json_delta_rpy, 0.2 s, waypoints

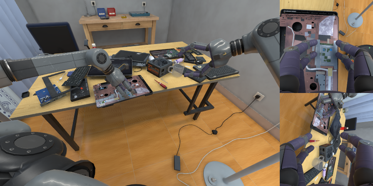R 682 101 241, -3 84 -54, 17 54 83, 85, tips 22 -52 176, 22 52 176, -22 52 176, -22 -52 176. L 553 369 50, 38 -29 -88, -61 -79 0, 54, tips 22 37 176, 22 -36 176, -22 -41 176, -22 41 176. Camera 124 42 505, 65 37 -67, 49 -87 0

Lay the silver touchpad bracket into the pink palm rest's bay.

{"right": {"position": {"x": -0.5, "y": -0.3, "z": 0.5}, "grip": 0.57, "thumb": {"thumb_x": 0.0, "thumb_y": -0.5, "thumb_z": -0.7}, "index": {"index_x": 0.0, "index_y": 0.1, "index_z": -0.1}, "middle": {"middle_x": 0.0, "middle_y": 0.1, "middle_z": -0.1}}, "left": {"position": {"x": -0.5, "y": -0.1, "z": -0.8}, "rotation": {"roll": 0.1, "pitch": 0.0, "yaw": 0.0}, "thumb": {"thumb_x": 0.0, "thumb_y": 0.2, "thumb_z": 0.0}, "index": {"index_x": 0.0, "index_y": -0.1, "index_z": 0.1}, "middle": {"middle_x": 0.0, "middle_y": 34.0, "middle_z": -11.0}, "ring": {"ring_x": 0.0, "ring_y": -34.0, "ring_z": -11.0}}}
